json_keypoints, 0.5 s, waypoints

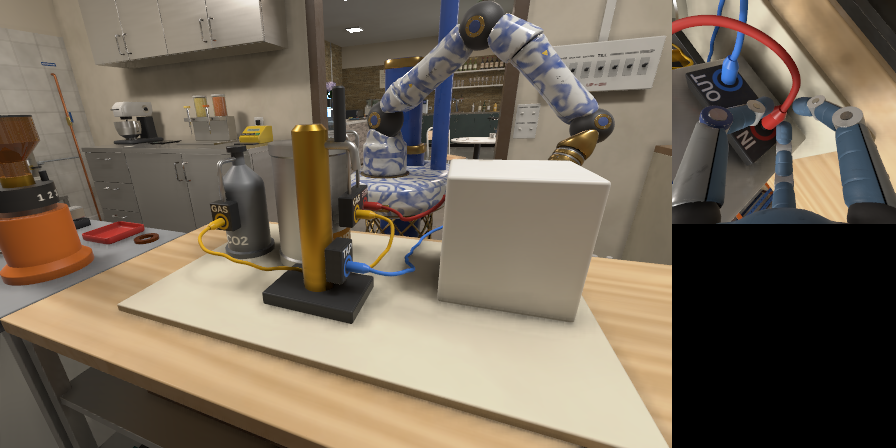R 307 378 866, 45 -46 -77, -7 84 -54, 23, tips 0 -20 147, 17 9 147, -16 10 147. Base. Camera 1049 306 1114, -84 -42 -34, -43 90 -4
{"arm": {"points": [252.3, 432.3, 957.8, 308.1, 359.6, 877.4, 305.0, 395.5, 854.2], "thumb": [0.0, -20.3, 147.2], "index": [16.5, 9.5, 146.6], "middle": [-16.3, 9.6, 147.0]}, "base": [0.0, 0.0, 0.000]}

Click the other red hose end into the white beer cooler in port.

{"arm": {"points": [253.0, 432.2, 957.9, 308.0, 368.7, 871.6, 306.4, 386.2, 860.3], "thumb": [0.0, 3.4, 134.3], "index": [-10.0, -5.5, 128.3], "middle": [11.2, -6.6, 127.9]}, "base": [0.0, 0.1, 0.000]}
